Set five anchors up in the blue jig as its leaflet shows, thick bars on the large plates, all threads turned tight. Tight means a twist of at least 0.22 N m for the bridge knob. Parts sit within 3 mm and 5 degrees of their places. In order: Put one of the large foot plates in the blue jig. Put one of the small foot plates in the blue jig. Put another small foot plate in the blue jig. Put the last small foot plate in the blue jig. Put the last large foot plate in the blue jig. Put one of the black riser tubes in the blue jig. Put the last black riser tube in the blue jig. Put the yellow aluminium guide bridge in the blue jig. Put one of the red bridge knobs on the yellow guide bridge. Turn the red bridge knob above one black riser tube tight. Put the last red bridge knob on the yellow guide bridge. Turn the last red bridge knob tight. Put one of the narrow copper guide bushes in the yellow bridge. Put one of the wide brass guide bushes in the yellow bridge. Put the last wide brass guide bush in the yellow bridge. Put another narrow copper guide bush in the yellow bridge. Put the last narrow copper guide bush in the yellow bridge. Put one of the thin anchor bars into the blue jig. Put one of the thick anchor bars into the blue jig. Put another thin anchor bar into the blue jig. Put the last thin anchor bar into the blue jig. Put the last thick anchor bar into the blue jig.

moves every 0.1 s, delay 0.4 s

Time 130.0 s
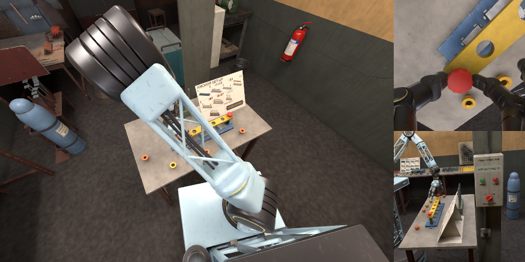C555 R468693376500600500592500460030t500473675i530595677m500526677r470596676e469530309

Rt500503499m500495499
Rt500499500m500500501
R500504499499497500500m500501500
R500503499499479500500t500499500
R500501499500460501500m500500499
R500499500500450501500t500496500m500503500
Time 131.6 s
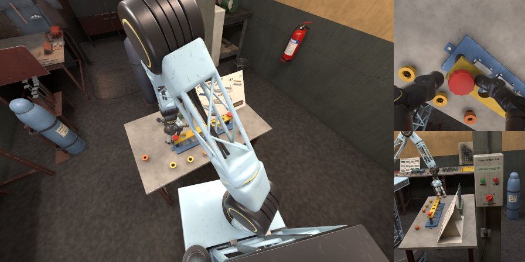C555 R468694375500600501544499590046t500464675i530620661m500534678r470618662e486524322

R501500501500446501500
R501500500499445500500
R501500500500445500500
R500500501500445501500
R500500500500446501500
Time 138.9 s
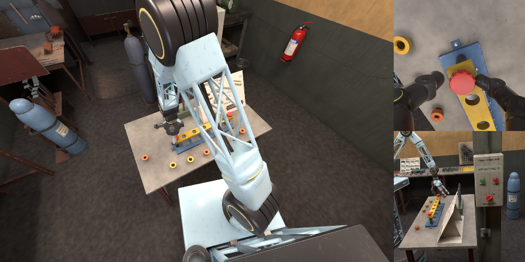C555 R468694374500600501482499598046t500464676i530624657m500534678r470621660e493522327

R501500501500446501500
R501500500500445501500
R500500500500445500500e519504514
R500499501500446500500
R499499501500446500500
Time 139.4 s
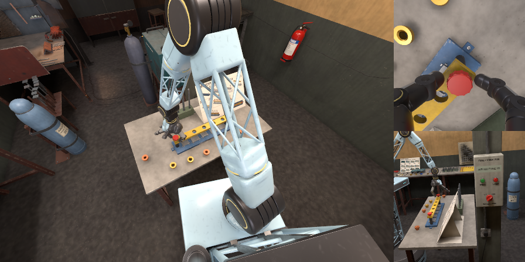C555 R468694374500600500406500534046t500464676i530625657m500534678r470625656e505523335

R500500501500445501500
R500500501500446501500
R500500500500448500500
R499500500500449500500
R499500500500449501500
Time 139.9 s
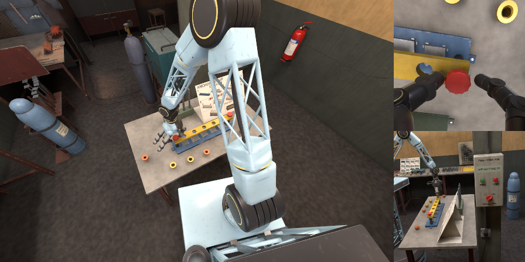C555 R468693375500600500423500436046t500464676i530625657m500534678r470625657e517524343

R500499501500460501500
R501500500500480500500
hold
hold
hold
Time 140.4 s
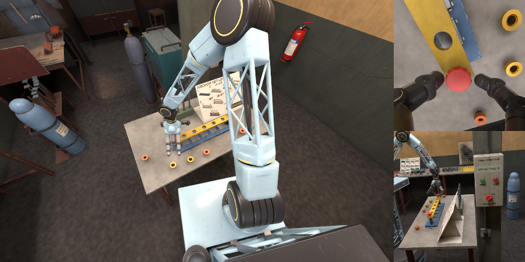C555 R468693375500600500513500401046t500464676i530625657m500534678r470625657e530529353

R500500500t500503500m500497500
R500501500t500507500m500494500
R500501500t500510500m500490500
R500500500500503500500t500507500m500493500
R500500500500521500500t500506498i500497502m500491497r500497502
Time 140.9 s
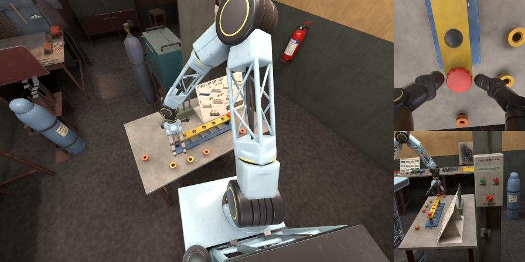C555 R468694375500600500531500405046t500464676i530625657m500534678r470625657e532531354

R500500499500540500500t500515494i500494505m500476490r500494505
R501500499500550500500t500525489i500493506m500463482r500493506
R501500499500552500500t500527489i500492506m500463482r500492506
R501500499499553500500t500528489i500492506m500462482r500492506
R501500498499555499500i500492506r500492506
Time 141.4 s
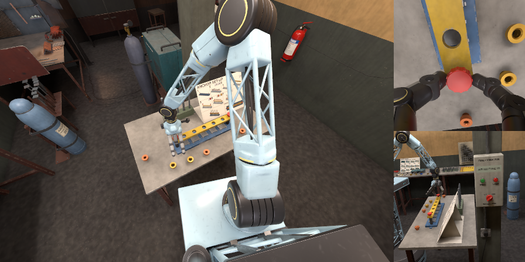C555 R467694375500600500518500402034t500470676i530624657m500527678r470624657e530530353

R501500497499555499500i500492505r500492505
R501500497500555499500i500492505r500492505
R501500497500555500500i500492505r500492505
R501500496500555500500i500492505r500492505
R500500496499555500500i500492505r500492505
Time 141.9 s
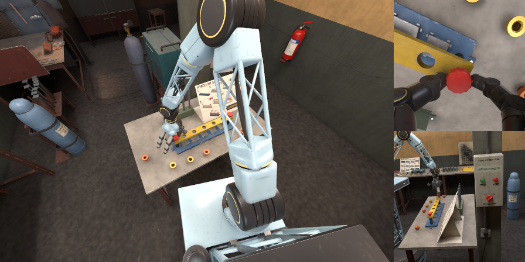C555 R468694375500600500428500431030t500471675i530613666m500525677r470613666e518525345

R500500495499556499500i500493503r500493504
R499501495499556499500
R499501495500555499500e474499482
R498501495500555500500i500497501e474500481
R498501495500555500500
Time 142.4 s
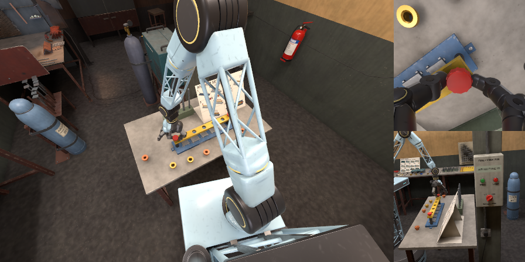C555 R468694375499600500404499528030t500472675i530601674m500525677r470601673e507523337

R498501496499555499500
R497501496499555499500
R497501497499555500500
R497501497500555500500
R497501498499555499500
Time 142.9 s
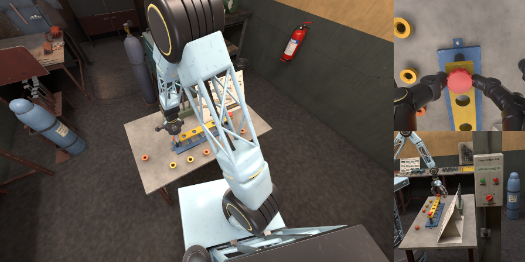C555 R468694375500600501477499597030t500473675i530595676m500526677r470597676e494523328

R497501498499555499500
R498501498500554500500t500524490r500499500
R498501499500553500500
R499502499499552500500
R499502499499551500500r500498500
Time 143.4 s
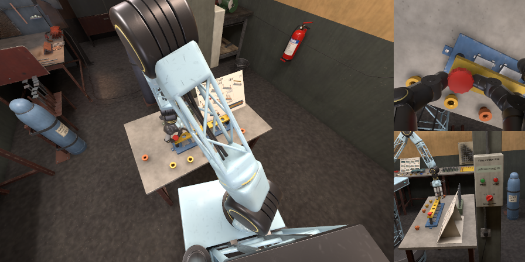C555 R468694375500600500573500569030t500474675i530594676m500527677r470597676e482525319

R499502499500541500500
R499502498500520500500
R499501498500505500500
hold
hold
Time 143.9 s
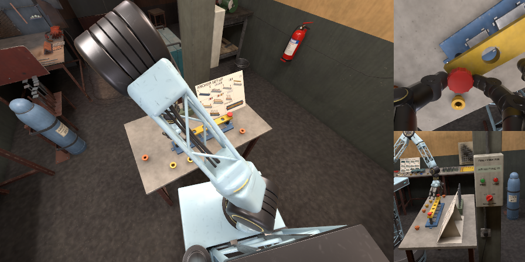C555 R468694375500600500597500476030t500473675i530594676m500527677r470596676e470529311

Rt500514495m500476492
R500500499t500501500m500497500
Rt500499500m500500501
R500501499500496500500m500501500
R500501498500478500500t500500499
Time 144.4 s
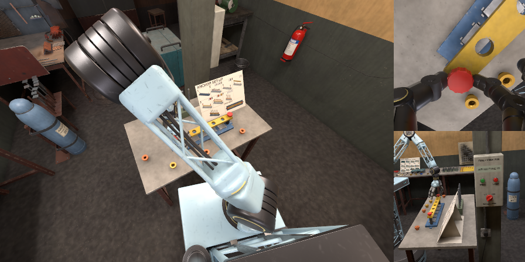C555 R467694375500600500591500458031t500473675i530594676m500527677r470594676e468530308

R500500499500459501500t500499499m500500499
R500500500500450501500t500495500i500502499m500504500r500502499
R500500500500448500500t500494501i500515492m500505500r500516492
R499499499500447500500i500520489m500505500r500520489
R500499500499445501500m500502500
R502499500499445501500t500498500i500514490r500516489
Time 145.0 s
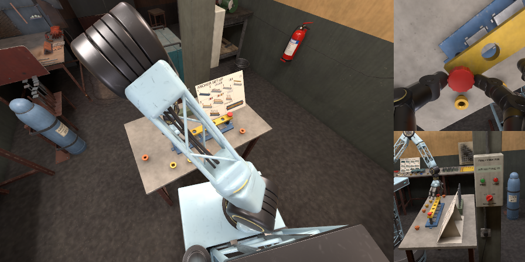C555 R467694375500600500599500488035t500471675i530594676m500530678r470594676e472528312

R501500500500445501500i500512491m500499500r500511492
R500500499500445500500i500510492r500509493
R501499500500445500500t500499500
R501499501500446501500r500503497
R501500500499446501500e520498515
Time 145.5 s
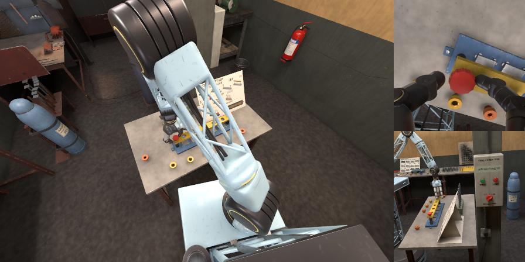C555 R467694375500600500562500579046t500466676i530614665m500535678r470615665e484524320

R501500500499445500500
R500500500500445500500
R501499501500446501500
R501499501500446501500
R501500501500445500500
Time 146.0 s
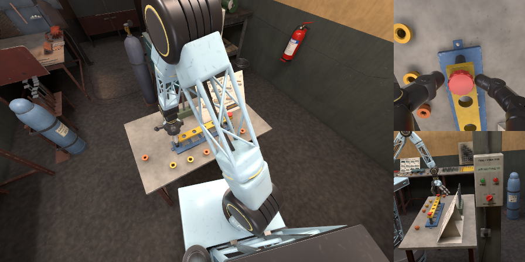C555 R467694375500600500463500593046t500465676i530624657m500534678r470624657e495523328

R500500501500445500500
R500500501500445501500
R501500501500446501500
R500500501500446500500
R499500501500445500500
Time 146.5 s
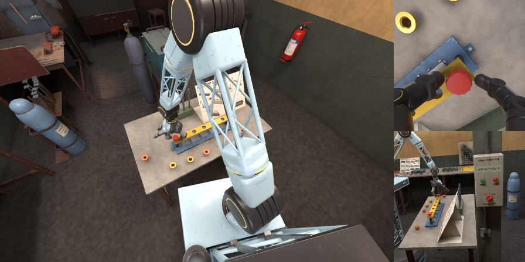C555 R468694375500600501401500514046t500465676i530624657m500534678r470625657e506523336

R500500500500446500500
R500499501500448501500
R500499500500449500500
R500500501500449500500
R499500500500459501500
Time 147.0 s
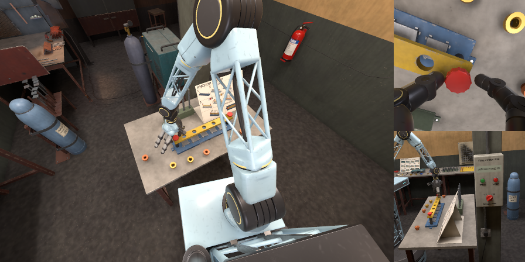C555 R468694375500600500439500421046t500465676i530624657m500534678r470625657e519526346

R500500500500480501500
hold
hold
hold
R500501500t500503500m500497500
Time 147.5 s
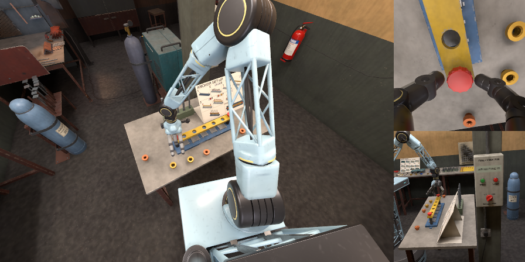C555 R467694375500600500527500404046t500465676i530624657m500534678r470625657e531531354

Rt500506500m500494500
Rt500510500m500491500
R500500500500503500500t500510500m500489500
R501500500500521500500t500505499i500498501m500492498r500498502
R501501500500540499500t500512495i500494505m500478492r500494505
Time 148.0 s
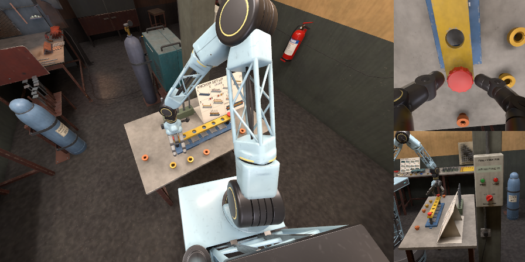C555 R467694375500600500530500405046t500465676i530624657m500534678r470625657e532531355

R501501499499550499500t500522490i500492506m500464483r500493506
R501500500499552500500t500525489i500492506m500462482r500492506
R501500499500553500500t500528489i500492506m500461482r500492506
R501500498500555499500i500492505r500492506
R501500497500555499500i500492505r500492505
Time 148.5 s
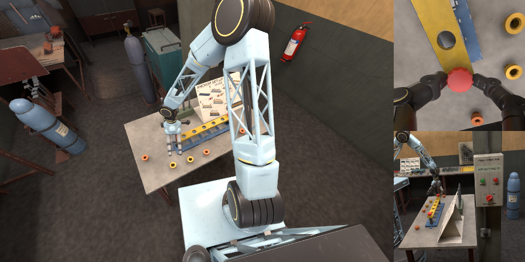C555 R467694375500600500500500400032t500471676i530622659m500527678r470623658e527529352

R501500497500555500500t500527490i500492505r500492505
R501500496499555500500i500493504r500492505
R501500496499555499500i500494504r500492505
R500501496499555499500i500494504r500492505
R499501495500555499500i500494503r500491504
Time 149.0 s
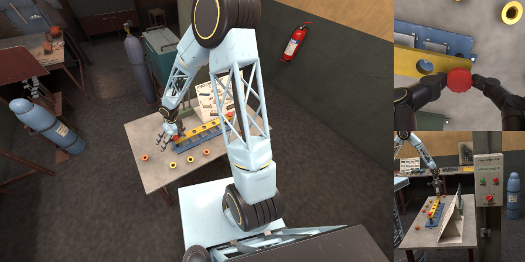C555 R468694375500600500415500447030t500472675i530610667m500526677r470611667e515525343

R499501495500555500500i500493504
R498501495500555500500e475499481
R498501495499555499500
R497501495499555499500
R497501496500555499500
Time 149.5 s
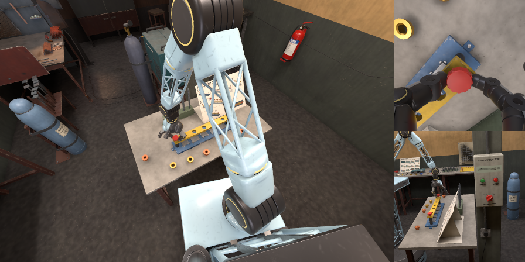C555 R468694376500600500412500547030t500472675i530601673m500526677r470599674e504523335

R496501496500555500500
R496501497499555500500
R496501498499555500500
R496502498500555499500
R497502499500555499500
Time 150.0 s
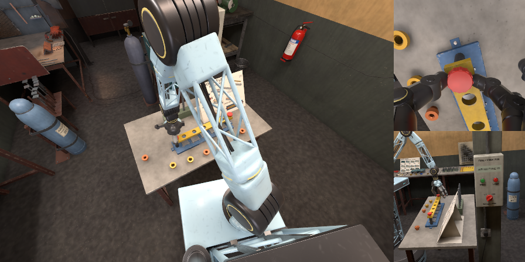C555 R468694375500600501497499600030t500473675i530596676m500526677r470595676e491523326

R497502499499554500500
R498502499499553500500
R499502500500552500500
R499502500500551500500
R500502500500541500500
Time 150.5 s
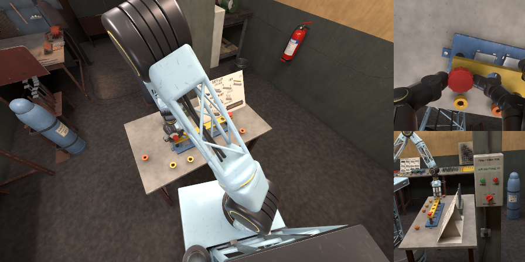C555 R468694375501600501585499552030t500474675i530596676m500527677r470595676e479526317

R500502499500520500500
R500502499500505500500
hold
hold
Rt500514495i500499500m500476492
